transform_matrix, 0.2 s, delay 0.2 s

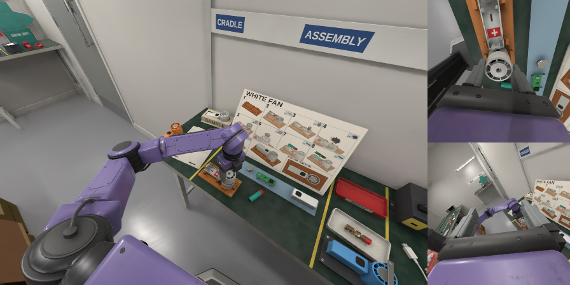R 291 -189 1429, 47 88 -7, 81 -47 -36, 94. L 475 136 992, 0 0 -100, 86 -52 0, 55. Base. Camera 123 35 1544, 63 30 -72, 44 -90 0
right matrix: 0.346 0.809 0.474 0.291 -0.113 -0.466 0.877 -0.189 0.931 -0.357 -0.070 1.429; gripper: 0.094
left matrix: 0.518 0.856 0.001 0.475 0.856 -0.518 -0.004 0.136 -0.003 0.003 -1.000 0.992; gripper: 0.055
base: 0.000 0.000 0.000

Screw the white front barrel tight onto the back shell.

right matrix: 0.346 0.809 0.475 0.291 -0.113 -0.466 0.877 -0.190 0.931 -0.357 -0.070 1.429
left matrix: 0.517 0.856 0.000 0.474 0.856 -0.517 -0.004 0.136 -0.003 0.002 -1.000 0.981; gripper: 0.052
